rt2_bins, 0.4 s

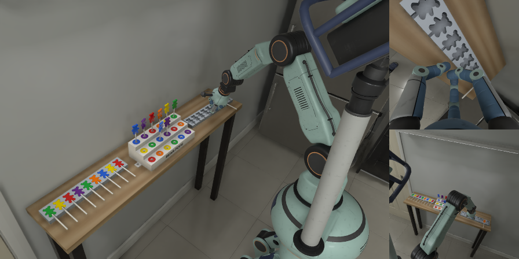R 569 -199 66, 38 -13 -91, 31 -91 26, 12, tips 0 -17 146, -6 -4 134, -15 9 146. Base. Camera -58 827 908, 44 -63 -64, -77 -63 9

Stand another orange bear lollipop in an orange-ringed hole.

0 128 48 118 146 186 132 234 128 128 128 128 128 128 128 128 128 128 128 128
